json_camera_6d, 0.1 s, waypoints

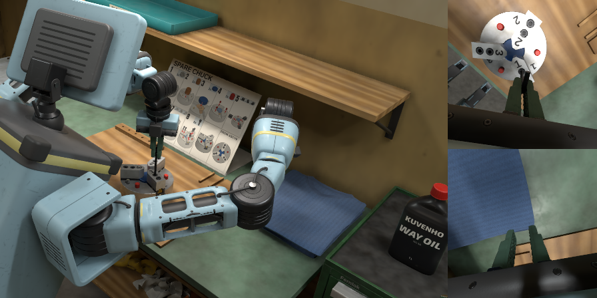R 120 83 1343, -11 86 50, -65 32 -69, 22. L -193 10 1356, -11 84 53, 99 12 2, 6. Base. Camera 893, 11 -86 -50
{"right": {"position": [0.120, 0.083, 1.343], "rotation": [0.754, 0.398, -0.522, -0.647, 0.317, -0.693], "gripper": 0.022}, "left": {"position": [-0.193, 0.010, 1.356], "rotation": [0.050, -0.523, 0.851, 0.992, 0.122, 0.016], "gripper": 0.006}, "base": [0.000, 0.000, 0.000]}

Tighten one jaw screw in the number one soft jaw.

{"right": {"position": [0.120, 0.084, 1.343], "rotation": [0.753, 0.403, -0.519, -0.648, 0.319, -0.692], "gripper": 0.022}, "left": {"position": [-0.191, 0.012, 1.355], "rotation": [0.828, -0.226, 0.513, 0.554, 0.474, -0.685], "gripper": 0.000}, "base": [0.000, 0.000, 0.000]}
